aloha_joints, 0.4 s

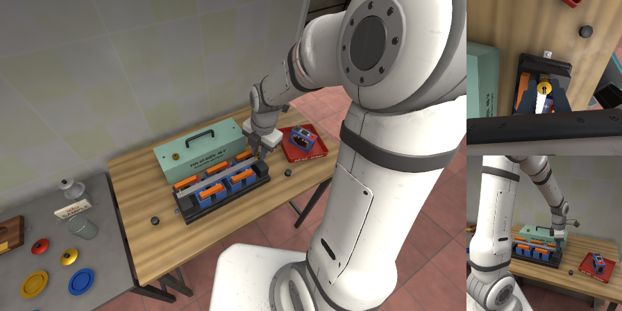R joints -21 13 126 -1 40 56, 435 138 859, 1 -1 -100, -56 -83 0, 21. Torso joints 387. Base. Head 8 53. Camera -2 160 1410, 60 9 -79, 14 -99 0
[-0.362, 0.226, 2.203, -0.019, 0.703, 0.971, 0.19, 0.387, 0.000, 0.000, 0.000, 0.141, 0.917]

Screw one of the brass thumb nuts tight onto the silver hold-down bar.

[-0.365, 0.227, 2.207, -0.014, 0.702, 1.717, 0.00, 0.386, 0.000, 0.000, 0.000, 0.139, 0.916]
